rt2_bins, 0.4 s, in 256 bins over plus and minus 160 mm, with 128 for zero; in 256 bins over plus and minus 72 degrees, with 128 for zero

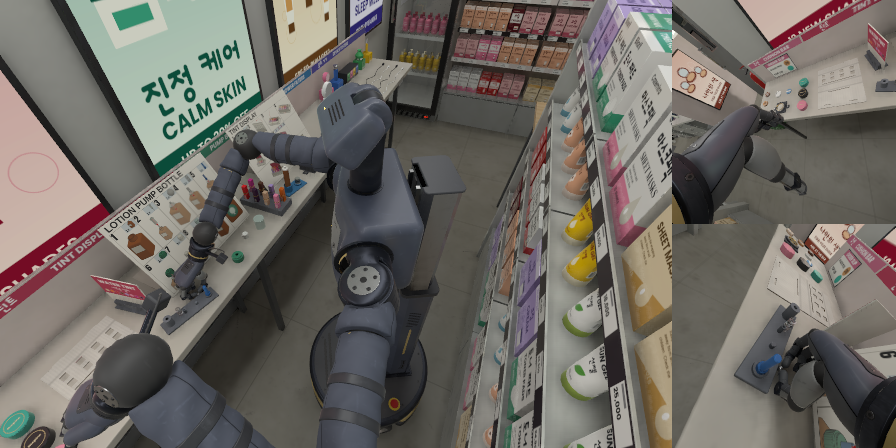R 586 -46 820, 4 4 -100, 69 72 6, 0, tips 18 35 106, 19 54 107, 7 43 69, -10 41 61, -21 40 55. L 466 394 1184, 0 0 -100, -100 0 0, 96, tips 15 12 123, 21 -106 124, 4 -106 125, -13 -107 122, -28 -104 102. Base. Camera 143 551 1731, -3 -69 -72, -100 7 -3

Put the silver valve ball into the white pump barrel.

0 128 128 130 128 128 128 255 128 128 128 128 128 128 128 128 128 128 128 128 128 128 128 128 128 128 128 128 128 0 128 128 128 128 128 128 128 128 128 128 128 128 128 128 128 128 128 128
